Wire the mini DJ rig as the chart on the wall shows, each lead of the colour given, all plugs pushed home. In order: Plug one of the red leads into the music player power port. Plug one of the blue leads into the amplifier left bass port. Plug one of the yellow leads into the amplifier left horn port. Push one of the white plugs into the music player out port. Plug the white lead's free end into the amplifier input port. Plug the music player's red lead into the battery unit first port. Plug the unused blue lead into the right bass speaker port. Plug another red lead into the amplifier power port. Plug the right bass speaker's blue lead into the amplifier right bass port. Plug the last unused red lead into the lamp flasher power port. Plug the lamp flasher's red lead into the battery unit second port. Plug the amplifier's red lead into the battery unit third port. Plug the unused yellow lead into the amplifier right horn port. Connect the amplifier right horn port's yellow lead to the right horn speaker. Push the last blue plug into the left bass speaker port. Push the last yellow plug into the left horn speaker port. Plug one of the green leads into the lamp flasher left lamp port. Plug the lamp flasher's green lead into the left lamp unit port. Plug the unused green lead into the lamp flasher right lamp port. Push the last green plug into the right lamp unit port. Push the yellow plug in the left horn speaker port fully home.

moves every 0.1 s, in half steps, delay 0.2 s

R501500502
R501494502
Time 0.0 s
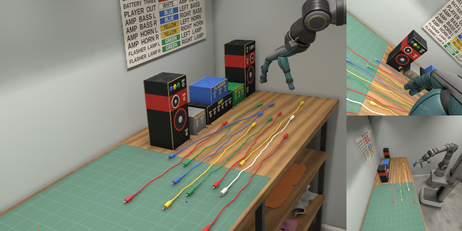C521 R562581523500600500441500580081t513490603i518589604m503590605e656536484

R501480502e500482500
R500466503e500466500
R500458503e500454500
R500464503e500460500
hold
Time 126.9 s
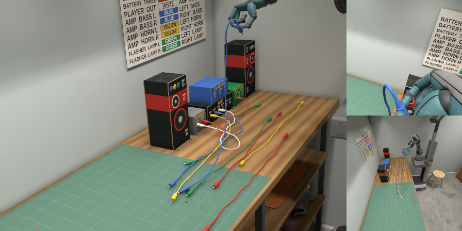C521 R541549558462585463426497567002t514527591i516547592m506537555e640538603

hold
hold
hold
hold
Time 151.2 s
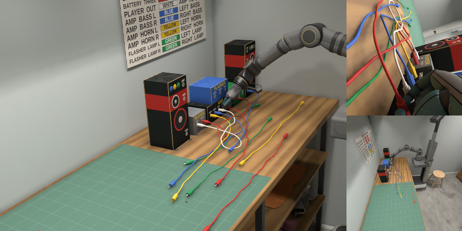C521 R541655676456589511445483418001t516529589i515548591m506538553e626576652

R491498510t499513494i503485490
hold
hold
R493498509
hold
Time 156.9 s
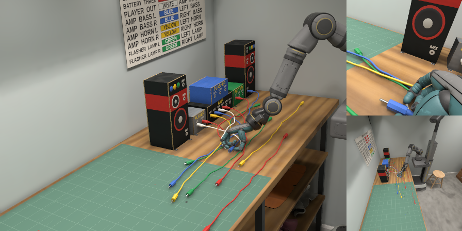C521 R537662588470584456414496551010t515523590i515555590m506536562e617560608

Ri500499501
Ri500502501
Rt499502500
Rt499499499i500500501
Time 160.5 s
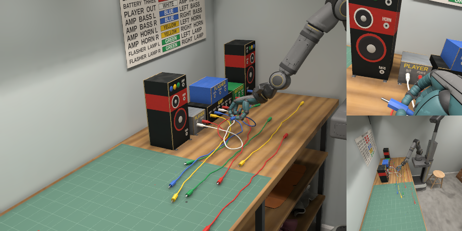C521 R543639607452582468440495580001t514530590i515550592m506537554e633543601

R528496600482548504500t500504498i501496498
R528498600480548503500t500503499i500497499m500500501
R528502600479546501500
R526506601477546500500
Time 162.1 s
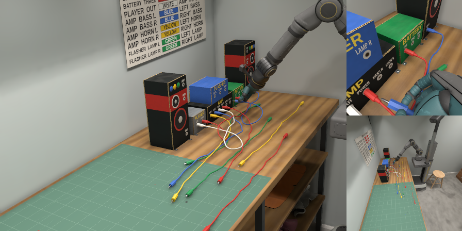C521 R556647670434575493535539585001t514530590i515550592m506537553e629548624

R482530532t500507497i501493496
hold
Rt501508497
Rt501505498i501495497m500501499
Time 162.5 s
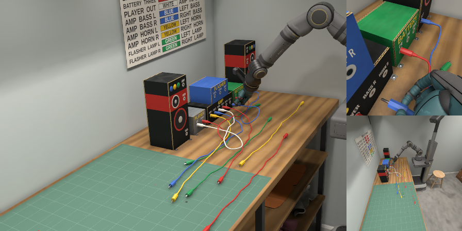C521 R553654679435576497547544576001t514530590i515550592m506537553e626556633

Rt501503499i501496498
Rm500500501
hold
R496500501
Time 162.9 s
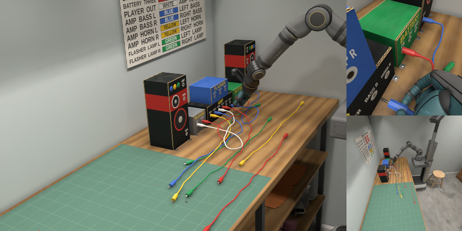C521 R552655680435576497548544576001t514530590i515550592m506538553e625557634

R491500505501502502500
R488500507501504502500
R489500506
R491498505
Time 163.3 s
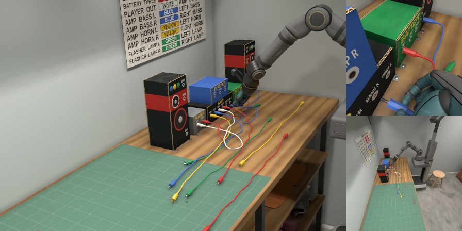C521 R552655680435576497548544576001t515530590i515550592m506538554e625557634

R493498505
R492498507
R492500507
R492500507
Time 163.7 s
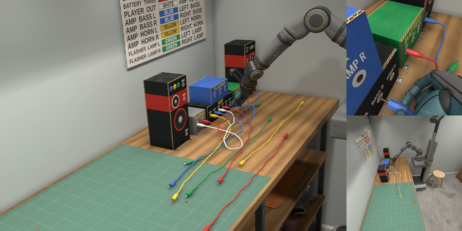C521 R550655681434575499549544576001t515530590i515550592m506538554e624558634

hold
Rt500504498m500500501
Rt501505498i501495498m499500500
Rm500500499
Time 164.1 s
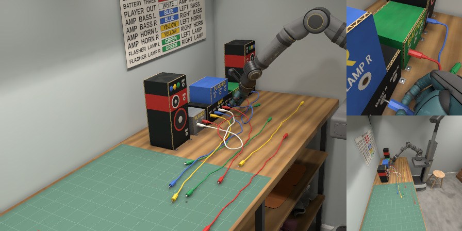C521 R549655681434575499549544576001t514530590i515550592m506538554e624559635

Rt501506497i501494497
Rt501508496i501492495
R494498502t502513493i502487492
R492496503t503515492i503486491
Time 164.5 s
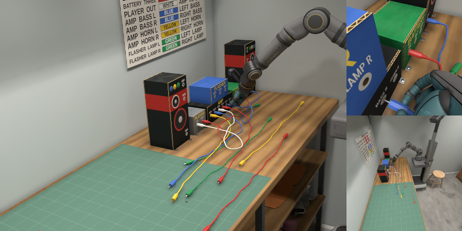C521 R549655681434575499549544576001t514530590i516550592m505538553e624559635

R489496504
R485496505i502485491
R486496507
R486496507
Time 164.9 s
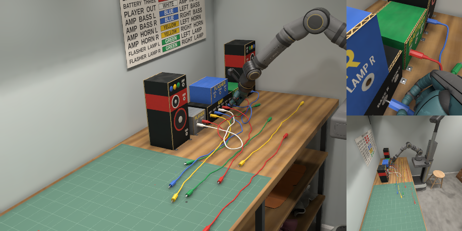C521 R548654682434576499549544576001t514531590i515550592m506538553e624560635

R483496506
R481496507
R481498507
R482498509
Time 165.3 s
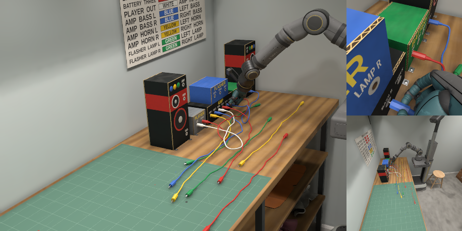C521 R547654682435576499549544575000t512531589i516550592m506538553e623561636

hold
R487498505
hold
hold
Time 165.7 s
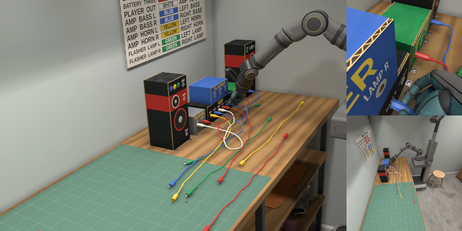C521 R546654683435576499549544575000t512531589i516550592m506538553e623562636

hold
hold
hold
hold
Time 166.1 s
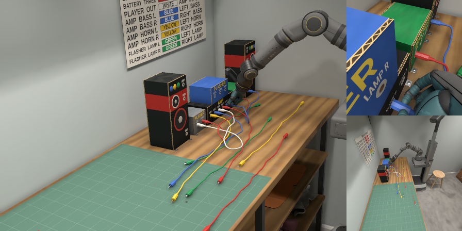C521 R546654683435576499549544575000t512531589i516550592m506538553e623562637

R495498504t503507497i501492496
R499500504t501500500i500499500
R501500504t500499500i500501500
R503500503t500498500i500502500
R509492501t500498500i500503500
R519482499t500498500
R531468493500494500500
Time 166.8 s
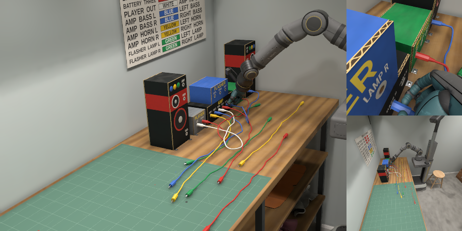C521 R546654683434575499549544576002t512530590i516551592m506538553e623562636

R542460487502488499500t501498500i500502500m500499502
R546456475508476497500t501496501i499503500m500500505
R547458466513464495500t502496501m500499506e537438461
R546462456519458493500m500499506e533442450
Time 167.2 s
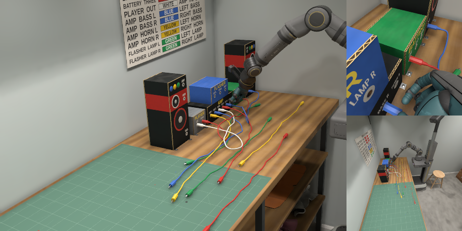C521 R550650682434575497547544577005t512527589i515554592m506537553e626557636

R544468450523456492500m500500504
R541474444524456489500t501499500i500500499m500500503
R539480439525458487500
R536482436528460483500
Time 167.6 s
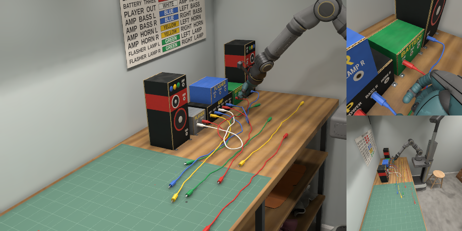C521 R557644676438578491531535588010t514524590i515556592m506536560e632547629

R535486434530462483500
R534488435531462480500
R533488433530464478500
R531490433530466476500
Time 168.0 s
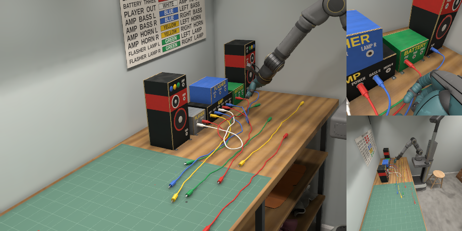C521 R564641666446584490512519597010t514523590i515556591m506536562e635542618

R530492431531468474500
R530494431530470470500
R530496431529470468500
R530496430528470466500
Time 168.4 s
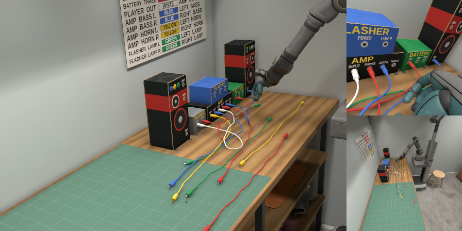C521 R569640655459591496494502600010t514523590i515556591m506536562e639538612

R528498430528470466500
R528498430526470465500
R528500430526472465500
R530502430523472464500
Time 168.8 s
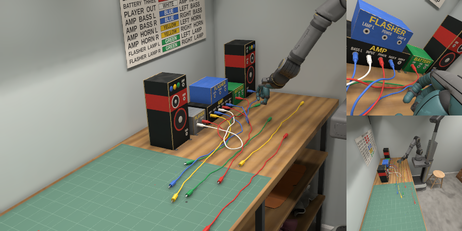C521 R574640646473596504479490597010t514523590i515556591m506536562e643536608

R528502430522472462500
R527504428522470462500
R528506430520470463500
R528508430520468463500
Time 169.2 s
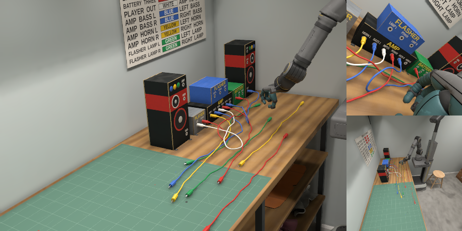C521 R579640633492598516459482589010t514523590i515556591m506536562e644536605

R528510430518468462500
R528514430516468462500
R528516432514466463500
R527524435513466465500
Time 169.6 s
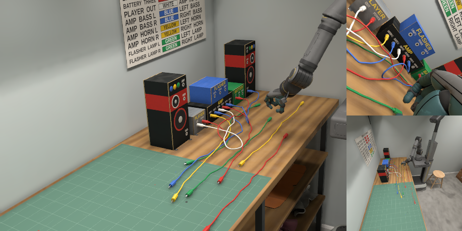C521 R584641622508596528441482578010t514523590i515556591m506536562e643536601

R525532440513464465500e482516468
R520540455511466471500
R514542469510470475500
R508532486505480483500
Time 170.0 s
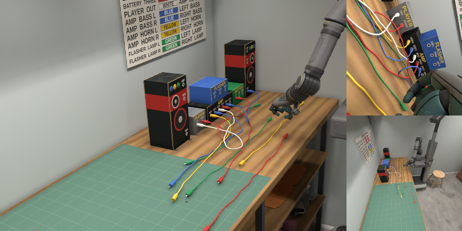C521 R589644612520590538424490565010t514523590i515556591m506536562e641538597

R502518495
hold
hold
hold
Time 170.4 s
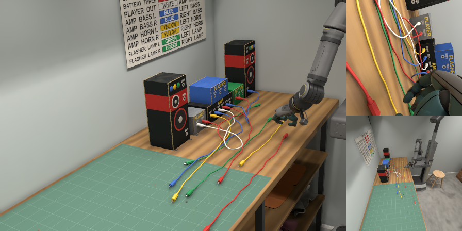C521 R591649608525586545416496554010t514523590i515556591m506536562e638541594

R501518502500498500500
R499536503500496500500
R499556504500494500500
R499564504500492500500
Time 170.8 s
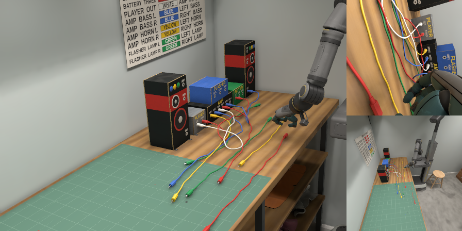C521 R591651608525586545415497553010t514523590i515556591m506536562e637541594

R501558504
R501546504
R501528504
hold
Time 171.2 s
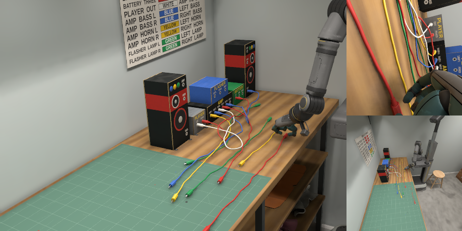C521 R591660608524585546413497550010t514523590i515556591m506536562e632547591

hold
Rt501502501i500498501
Rt501504501i500496501
hold
Ri501495501
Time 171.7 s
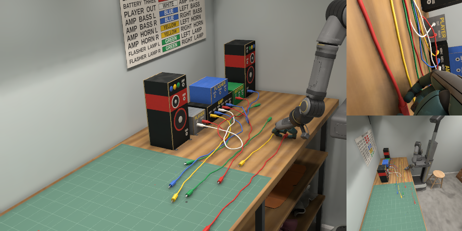C521 R591662608523586546413497550010t514524589i514556591m506536562e630549590

hold
Ri501495500
R503506501t501496500i501495500
hold
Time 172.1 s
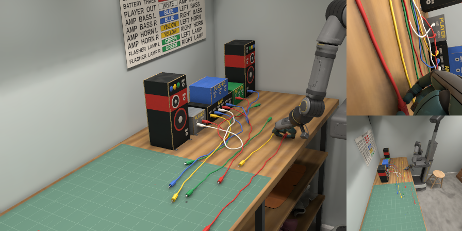C521 R590662609523586546413496550005t514527590i515554592m506536562e630549590

Ri500495500
Rt500498501
Ri500496501
Ri500496501
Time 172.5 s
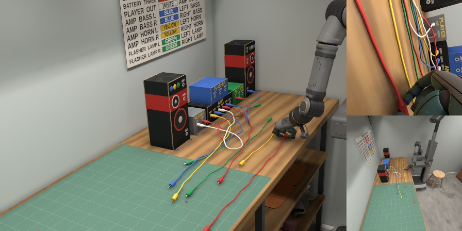C521 R590662609523586546413496550006t514525590i515551591m506536562e630549590

Ri500496501
Ri500495500
hold
Ri500499500
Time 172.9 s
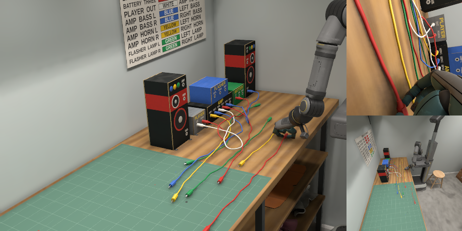C521 R590662609523586546413496550005t514525590i515549592m506536562e630549590

Rt500503499i500498499
Rt501506498i501495497m500500498
Rt501507498i501493497m500500497
hold
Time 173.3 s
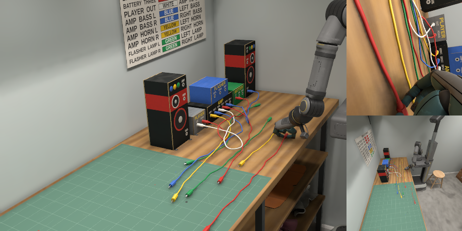C521 R590662609523586546413496550004t514525590i515548591m506536562e630549590

Rt501506498m500500497
R501500502m500500497
R500494500i501492497
R500482500
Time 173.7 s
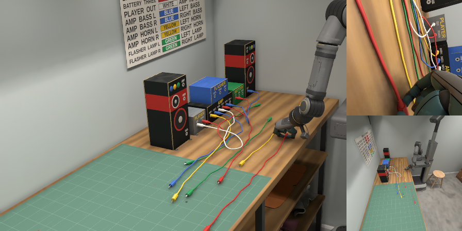C521 R591662609523586546413496550003t514527589i516547591m506536558e630549590

R499470498t501507498m500500497
R499454496t501504499i501494498
R496444495t501502499i501496498
R496444495m500501499
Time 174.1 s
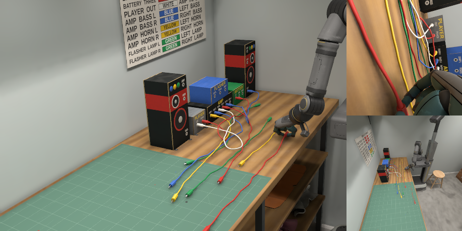C521 R590659608523586546413497549002t514527590i515547592m506536555e631547591

R497452497
R499468498t500503499m500501500
hold
hold
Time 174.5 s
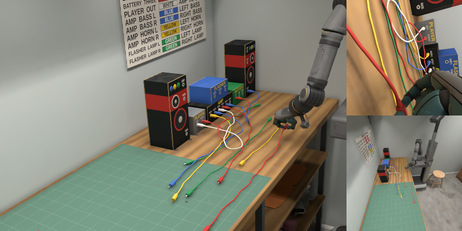C521 R590651607523586546413497549003t515526590i516547592m506537554e636542593

hold
hold
R498482507501492508500
R494466513500484517500
R482452526501474525500
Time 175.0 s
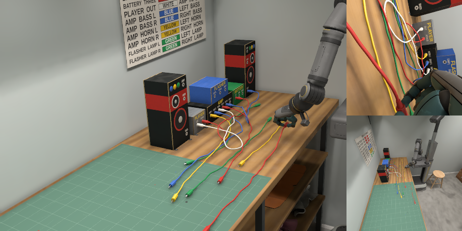C521 R590650607523586546413497549003t515526590i516547592m506538554e638541594

R468446540502468529500
R447448553505464530500
R432450563507462531500
R427456569509460531500
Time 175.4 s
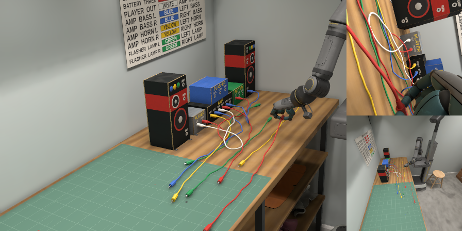C521 R586643611505587549408485537003t515526590i516547592m506538554e644537597

R430462570511460530500
R441470571514458527500t500505498i501495497
R446476569515458524500i501494497m500500499
R456482565518456519500t500506497
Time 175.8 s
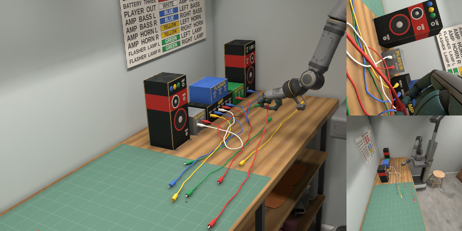C521 R574636622480583552407468516003t515526590i516546592m506538554e646535601

R461486563518456515500t501507497i501493496
R467488561519454510500
R473492561521454505500
R481496558520454497500
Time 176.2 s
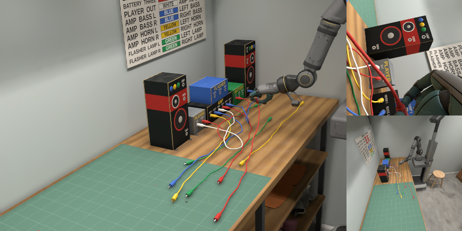C521 R566632632460575552410458491003t515526590i516546591m506538553e644536606

R486498556520454491500
R488500555520456484500t500506497i501494497
R491500557518456481500t500505498i501495498
R489500557516458475500t500503499i500497499
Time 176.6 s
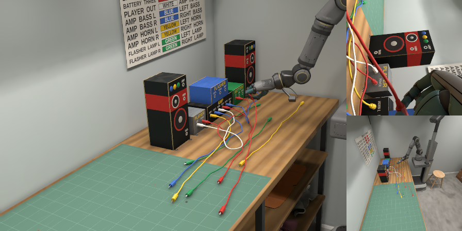C521 R562631640448570549415462464003t515526590i516546591m506538553e641537612

R485500559515460471500i501496498
R477500559514462469500e486512526
R471500562514462467500i501496498m500500501e475518526
R463500562511464466500
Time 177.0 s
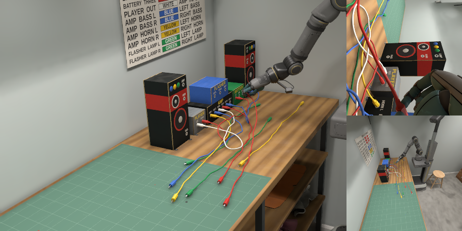C521 R560631649447573543421477443003t515526590i516546592m506538553e641538617

R459502564510464464500
R455506563508464463500t501504498i501496497
R454510561506466464500t501505498i501495497m500500499
R453516558505470466500t501506497i501494496
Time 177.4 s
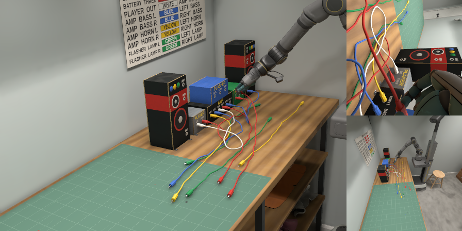C521 R554632658453579538432494427003t515526590i516546592m506538554e636541622

R455520551502476471500t500507497
R462522537501484480500t500508497i501493496
R471520525
hold
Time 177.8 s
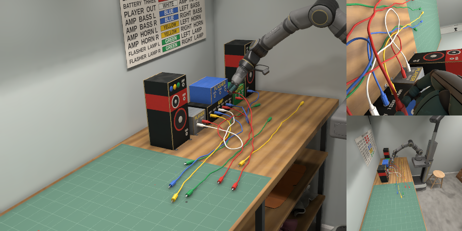C521 R546634667462586532445507417003t515526590i516546591m506538553e626551626

R492506507
Rt500505498i500495497
Rt500503499i500497499
Rm500500501
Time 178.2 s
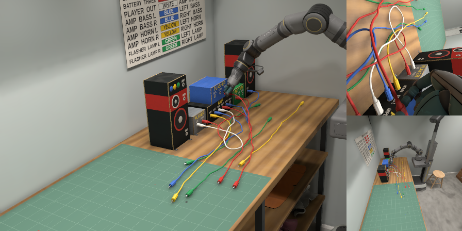C521 R544637669464588532447509415003t515526590i516546592m506538553e622557629

hold
Ri501496498
hold
R497498503499500498500
